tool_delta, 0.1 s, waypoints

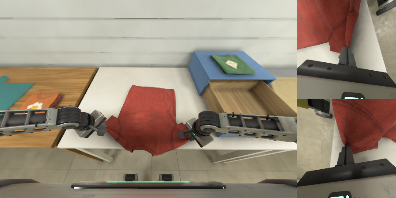R 222 526 160, 6 100 3, -45 0 89, 2. L -234 494 206, 12 96 25, -65 27 -71, 2. Base. Head 0 52. Camera 1327, 0 78 62, 100 0 0

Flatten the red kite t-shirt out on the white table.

R500500500500500499499 L500524509511498492499 B500500500 E499499
